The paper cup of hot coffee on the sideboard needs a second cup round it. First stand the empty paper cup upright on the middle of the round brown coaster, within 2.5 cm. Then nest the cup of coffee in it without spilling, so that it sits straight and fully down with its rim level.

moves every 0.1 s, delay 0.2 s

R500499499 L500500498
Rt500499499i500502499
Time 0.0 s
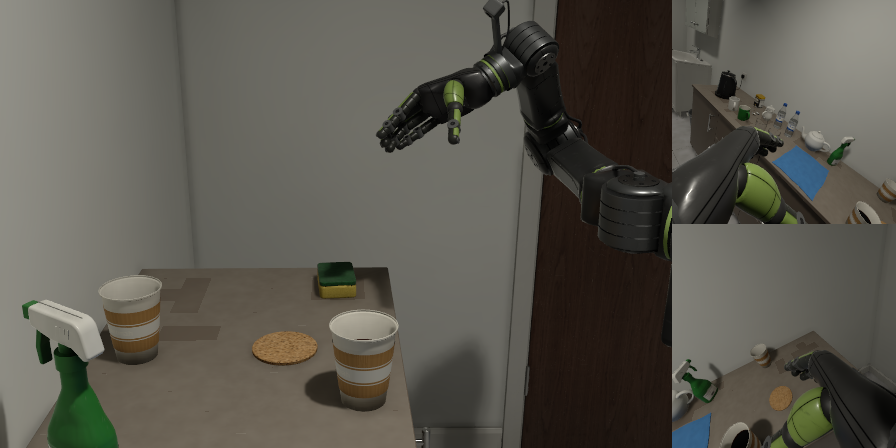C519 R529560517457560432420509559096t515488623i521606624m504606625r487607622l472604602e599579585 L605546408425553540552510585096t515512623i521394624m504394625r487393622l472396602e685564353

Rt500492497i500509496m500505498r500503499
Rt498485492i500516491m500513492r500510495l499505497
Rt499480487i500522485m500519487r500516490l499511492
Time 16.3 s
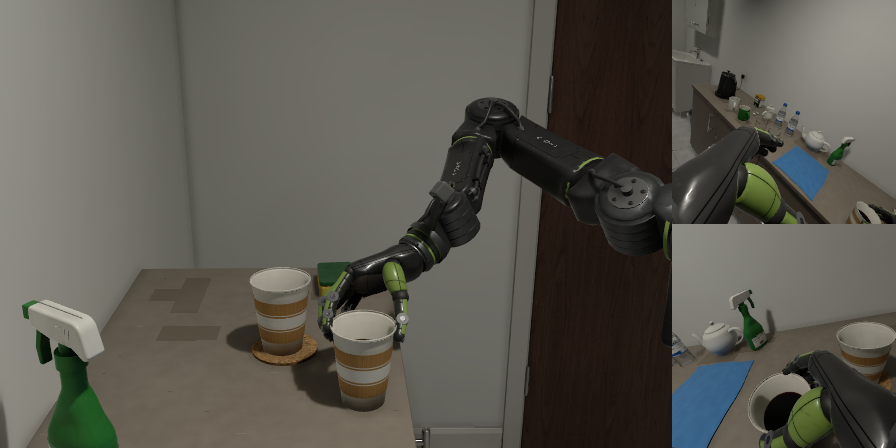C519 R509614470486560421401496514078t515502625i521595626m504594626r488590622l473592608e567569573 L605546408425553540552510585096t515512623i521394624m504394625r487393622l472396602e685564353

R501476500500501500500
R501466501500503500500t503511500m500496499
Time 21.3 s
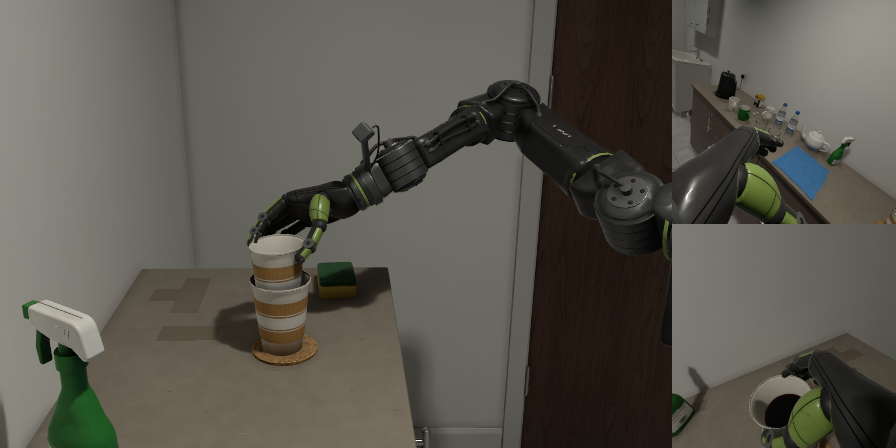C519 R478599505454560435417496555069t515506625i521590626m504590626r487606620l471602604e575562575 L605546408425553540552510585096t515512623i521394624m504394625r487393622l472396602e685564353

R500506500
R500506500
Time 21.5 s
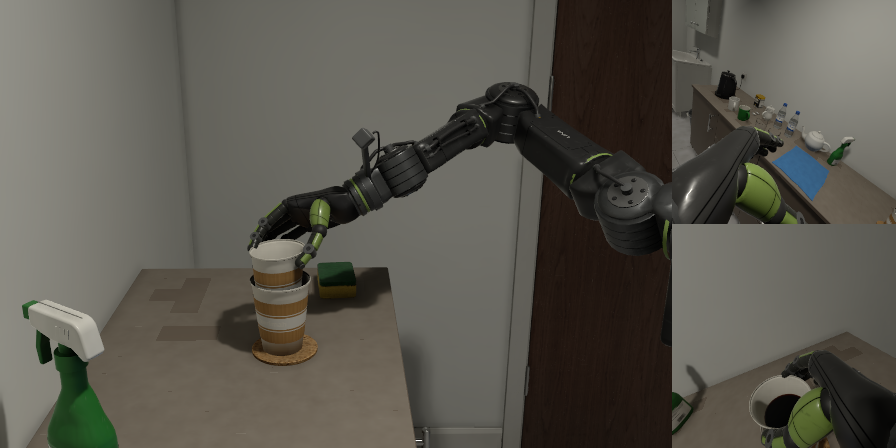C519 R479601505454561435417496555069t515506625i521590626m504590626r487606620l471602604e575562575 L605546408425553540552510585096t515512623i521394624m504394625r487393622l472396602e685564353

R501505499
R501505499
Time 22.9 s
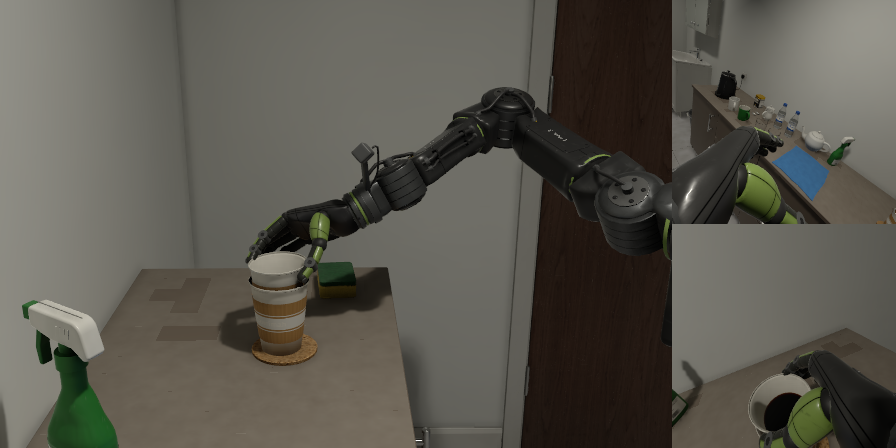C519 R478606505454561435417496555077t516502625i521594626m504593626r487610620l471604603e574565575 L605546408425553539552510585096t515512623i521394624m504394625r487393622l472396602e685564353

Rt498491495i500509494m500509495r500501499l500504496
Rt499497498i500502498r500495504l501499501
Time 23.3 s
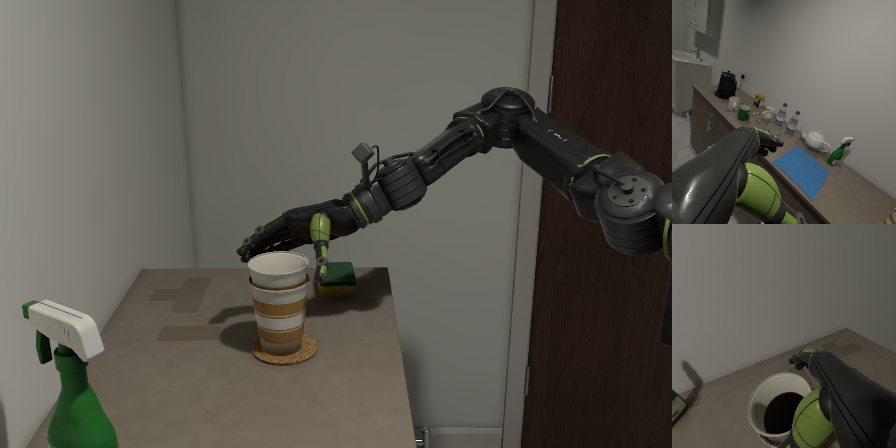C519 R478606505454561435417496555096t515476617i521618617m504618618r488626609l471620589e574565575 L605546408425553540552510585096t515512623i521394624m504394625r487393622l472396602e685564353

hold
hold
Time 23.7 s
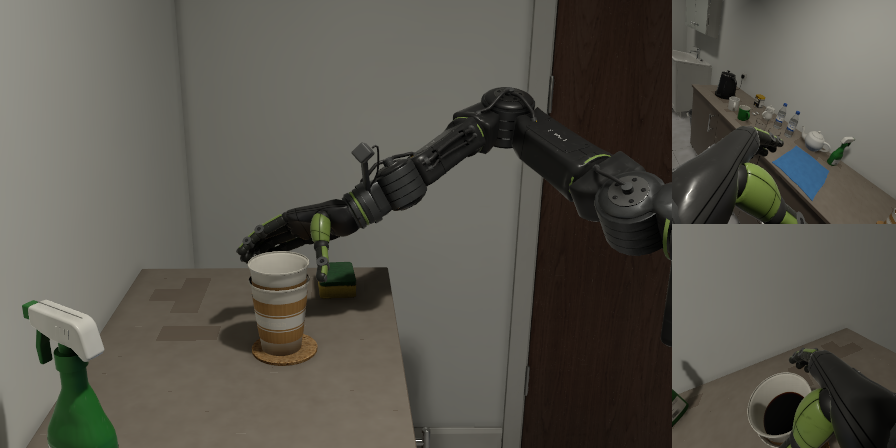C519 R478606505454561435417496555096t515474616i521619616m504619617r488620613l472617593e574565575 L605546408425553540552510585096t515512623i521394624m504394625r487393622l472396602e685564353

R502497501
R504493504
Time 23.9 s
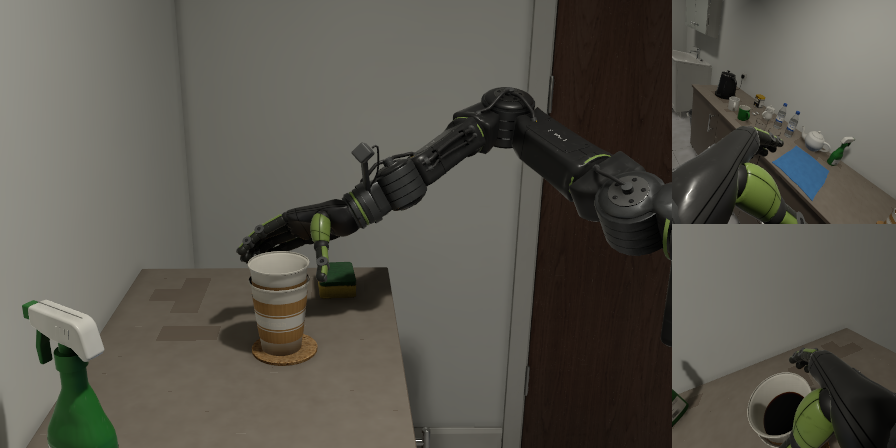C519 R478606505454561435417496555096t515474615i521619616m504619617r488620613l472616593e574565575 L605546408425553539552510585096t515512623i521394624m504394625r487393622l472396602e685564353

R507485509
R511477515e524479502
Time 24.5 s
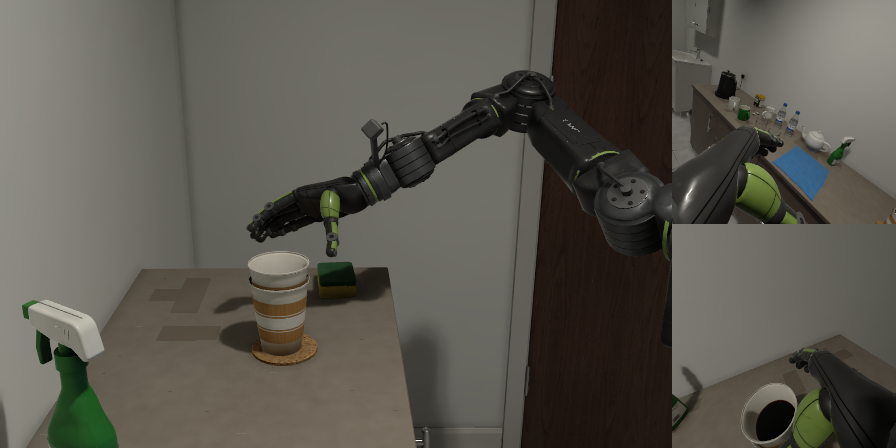C519 R483597512454561436417496556096t515474616i521619616m504619617r488620613l472616593e584556576 L605546408425553540552510585096t515512623i521394624m504394625r487393622l472396602e685564353

R505475511e517491499
R503483508e511499501
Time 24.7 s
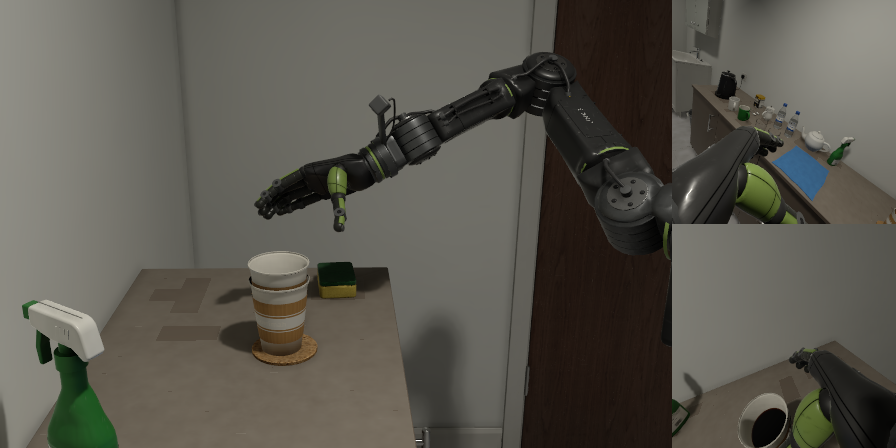C519 R485590517454561436417496556096t515474616i521619616m504619617r488620613l472616593e591548574 L605546408425553539552510585096t515512623i521394624m504394625r487393622l472396602e685564353

R502491504
hold
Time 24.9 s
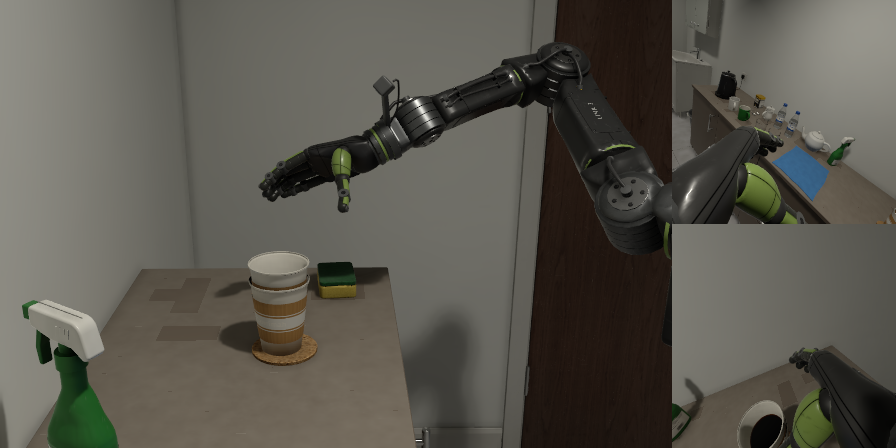C519 R486584520453561436417496556096t515474616i521619616m504619617r488620613l472616593e595546574 L606546408425553539552510585096t515512623i521394624m504394625r487393622l472396602e685564353

hold
hold
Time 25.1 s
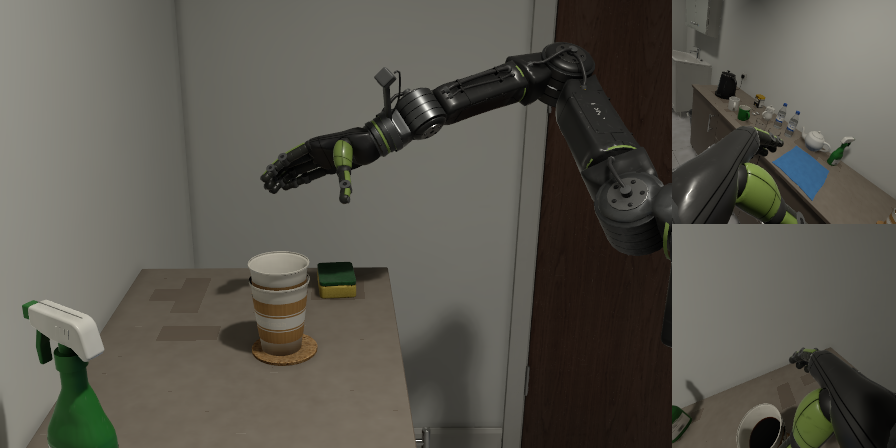C519 R487582521454561435417496556096t515474616i521619616m504619617r488620613l472616593e597546574 L605546408425553539552510585096t515512623i521394624m504394625r487393622l472396602e685564353

hold
R500499499
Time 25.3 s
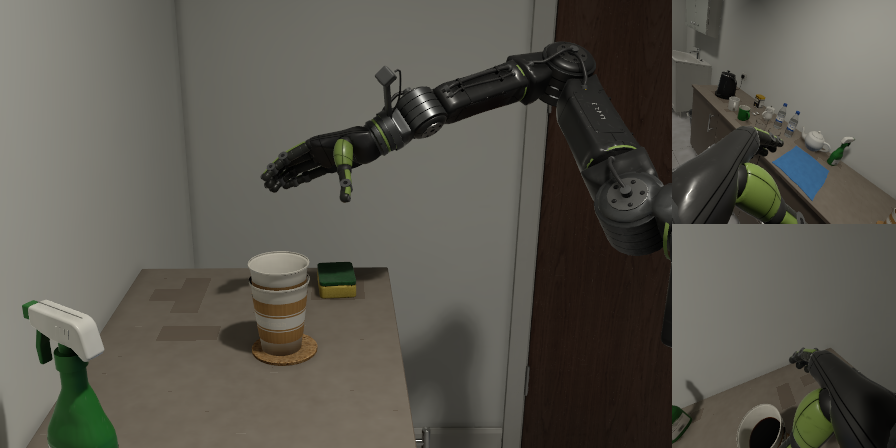C519 R487582521454561436417496556096t515474616i521619616m504619617r488620613l472616593e597546574 L605546408425553539552510585096t515512623i521394624m504394625r487393622l472396602e685564353

R500499499
hold
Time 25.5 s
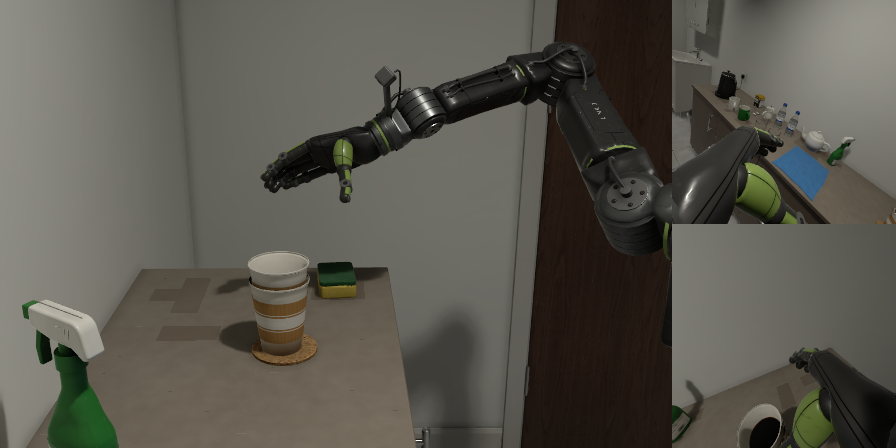C519 R487582521454561436417496556096t515474616i521619616m504619617r488620613l472616593e597546574 L605546408425553539552510585096t515512623i521394624m504394625r487393622l472396602e685564353

R500500498
hold
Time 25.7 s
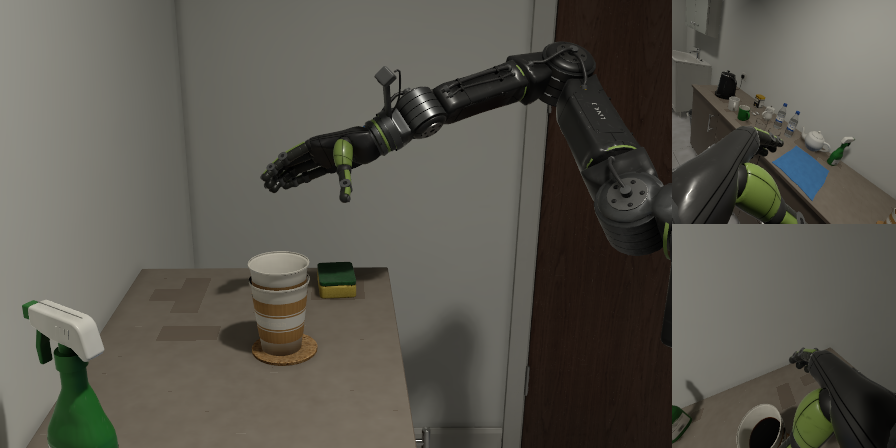C519 R487582521454561436417496556096t515474616i521619616m504619617r488620613l472616593e597546574 L605546408425553539552510585096t515512623i521394624m504394625r487393622l472396602e685564353

hold
R500499499
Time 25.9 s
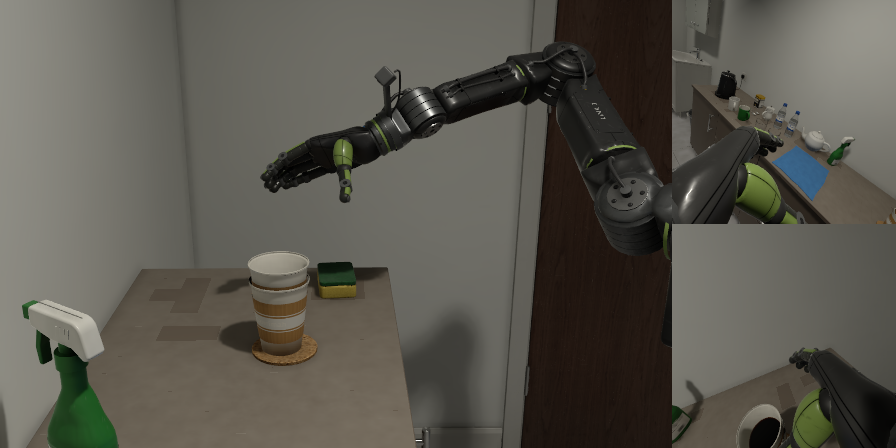C519 R487582521454561436417496556096t515474616i521619616m504619617r488620613l472616593e596546574 L605546408425553539552510585096t515512623i521394624m504394625r487393622l472396602e685564353

hold
hold
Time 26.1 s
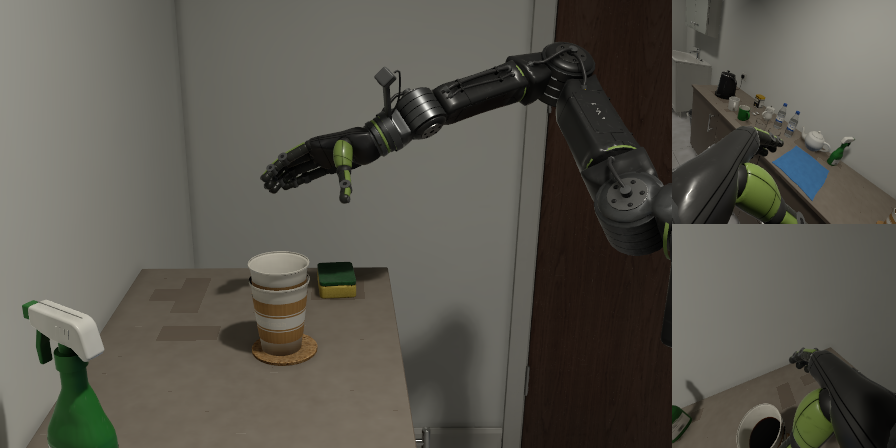C519 R487582521454561436417496556096t515474616i521619616m504619617r488620613l472616593e596546574 L605546408425553539552510585096t515512623i521394624m504394625r487393622l472396602e685564353

hold
hold
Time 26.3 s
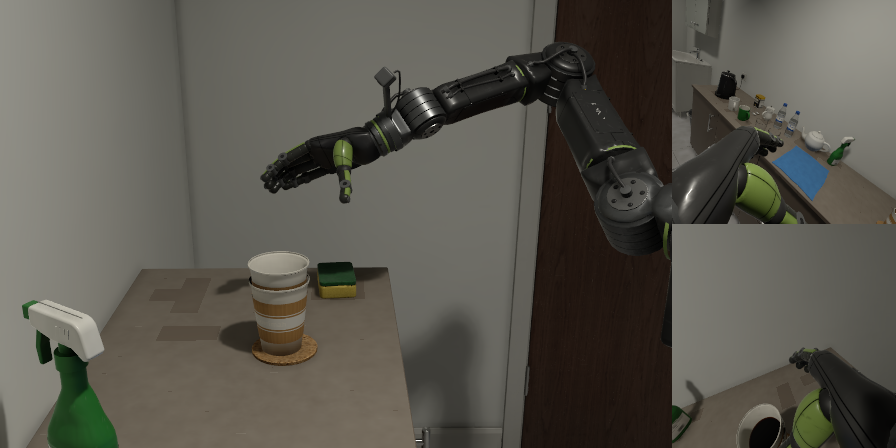C519 R487582521454561436417496556096t515474616i521619616m504619617r488620613l472616593e596546574 L605546408425553539552510585096t515512623i521394624m504394625r487393622l472396602e685564353

hold
hold
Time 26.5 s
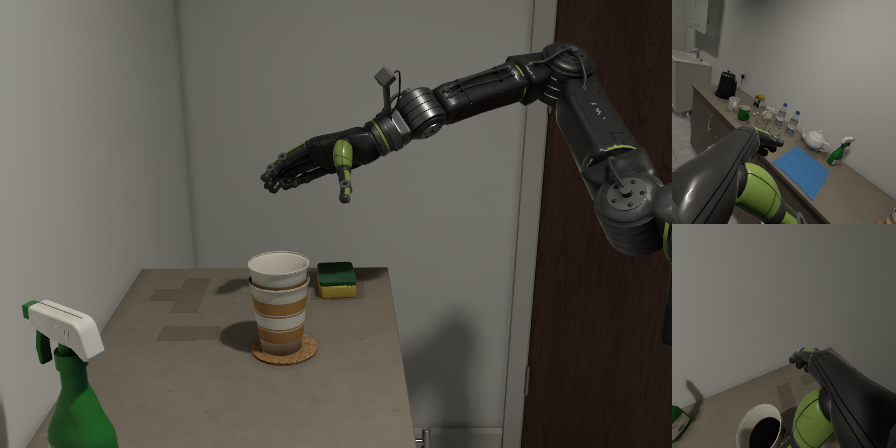C519 R487582521454561436417496556096t515474616i521619616m504619617r488620613l472616593e596546574 L605546408425553539552510585096t515512623i521394624m504394625r487393622l472396602e685564353

hold
hold
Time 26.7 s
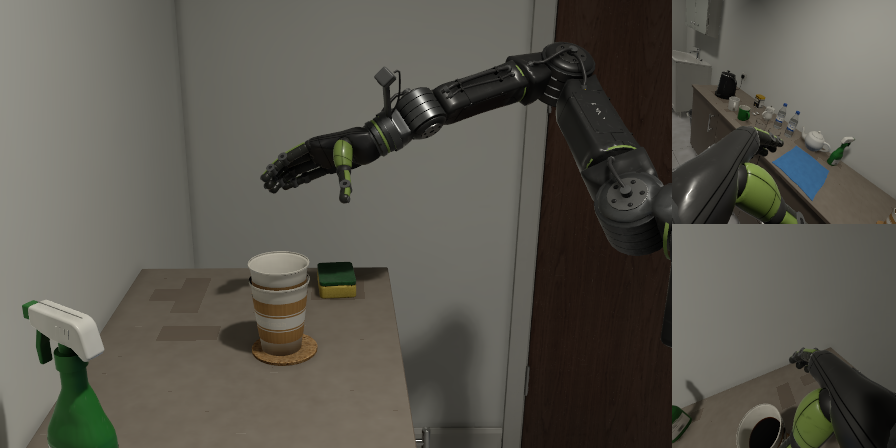C519 R487582521454561436417496556096t515474616i521619616m504619617r488620613l472616593e596546574 L605546408425553539552510585096t515512623i521394624m504394625r487393622l472396602e685564353

hold
hold
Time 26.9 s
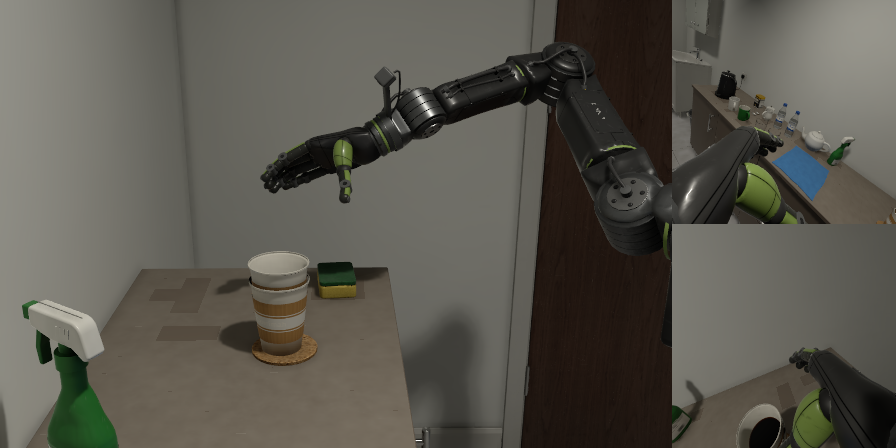C519 R487582521454561436417496556096t515474616i521619616m504619617r488620613l472616593e596546574 L605546408425553539552510585096t515512623i521394624m504394625r487393622l472396602e685564353

hold
hold
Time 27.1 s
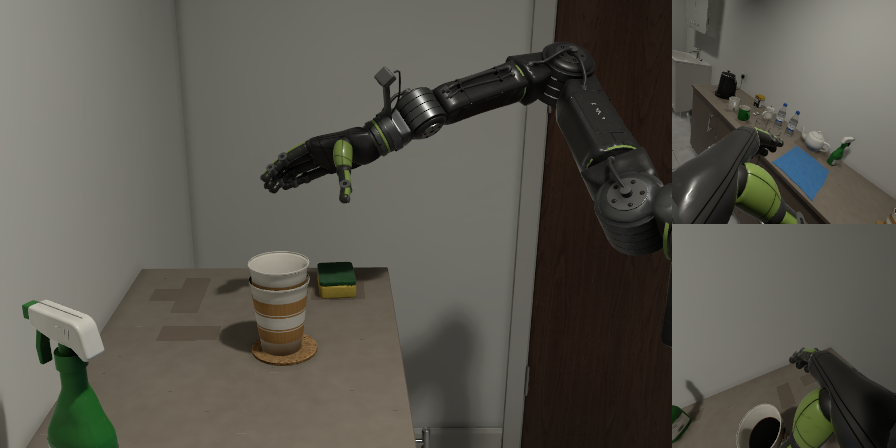C519 R487582521454561436417496556096t515474616i521619616m504619617r488620613l472616593e596546574 L605546408425553539552510585096t515512623i521394624m504394625r487393622l472396602e685564353

hold
hold
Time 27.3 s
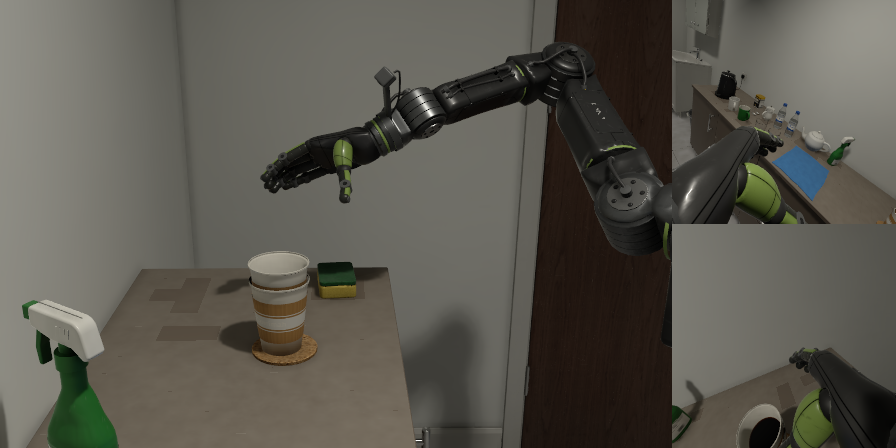C519 R487582521454561436417496556096t515474616i521619616m504619617r488620613l472616593e596546574 L605546408425553539552510585096t515512623i521394624m504394625r487393622l472396602e685564353

done
